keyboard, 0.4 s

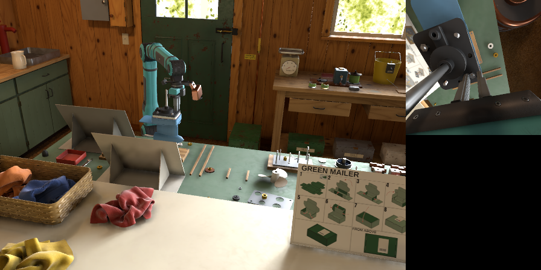R -130 684 1864, 0 100 0, 32 0 95, 17. Base. Camera 967, 1 41 91, 100 -2 0

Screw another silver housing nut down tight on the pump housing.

> a1 w3 q48
